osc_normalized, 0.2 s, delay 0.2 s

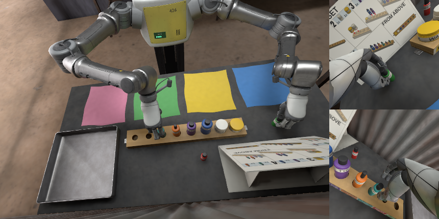R 686 -86 124, 1 0 -100, 100 0 1, 45, tips 14 20 134, 25 81 136, 7 81 135, -11 43 71. L 686 449 46, 0 0 -100, -98 21 0, 16, tips 16 -33 134, 25 -68 135, 6 -61 134, -11 -46 60. Base. Camera 964 -6 759, -50 -7 -86, 7 99 -12

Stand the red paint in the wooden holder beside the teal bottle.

[0.169, 0.091, 0.037, 0.000, 0.000, 0.000, 0.13, 0.000, 0.000, 0.000, 0.000, 0.000, 0.000, 0.000, 0.000, 0.000, 0.000, 0.000, 0.000, 0.000, 0.000, 0.000, 0.000, 0.000, 0.000, 0.98, 0.000, 0.000, 0.000, 0.000, 0.000, 0.000, 0.000, 0.000, 0.000, 0.000, 0.000, 0.000, 0.000, 0.000, 0.000]
